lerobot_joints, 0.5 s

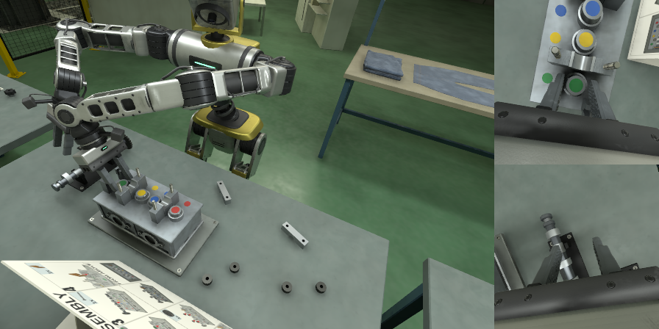R joints 90 69 -97 120 -117 73 66, 457 -302 124, 42 -8 -91, -19 -98 0, 49. L joints 100 -18 -116 48 -75 97 151, 478 -38 133, 0 42 -91, 100 -1 0, 38. Torso joints 413. Base. Camera 788 447 681, -68 -27 -68, -44 89 9
{"right_j1.pos": 90.1, "right_j2.pos": 69.4, "right_j3.pos": -97.2, "right_j4.pos": 119.9, "right_j5.pos": -116.6, "right_j6.pos": 72.7, "right_j7.pos": 66.2, "right_grip.pos": 45, "left_j1.pos": 99.7, "left_j2.pos": -18.3, "left_j3.pos": -115.9, "left_j4.pos": 48.0, "left_j5.pos": -75.0, "left_j6.pos": 97.4, "left_j7.pos": 151.1, "left_grip.pos": 35, "t1.pos": 413.4, "forward.pos": 0.0, "left.pos": 0.0, "turn_left.pos": 0.0}

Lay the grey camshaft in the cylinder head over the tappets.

{"right_j1.pos": 92.9, "right_j2.pos": 59.6, "right_j3.pos": -96.0, "right_j4.pos": 113.2, "right_j5.pos": -102.2, "right_j6.pos": 86.9, "right_j7.pos": 61.8, "right_grip.pos": 45, "left_j1.pos": 110.4, "left_j2.pos": -10.4, "left_j3.pos": -110.9, "left_j4.pos": 59.6, "left_j5.pos": -71.4, "left_j6.pos": 102.5, "left_j7.pos": 152.0, "left_grip.pos": 35, "t1.pos": 413.4, "forward.pos": 0.0, "left.pos": -0.1, "turn_left.pos": 0.0}
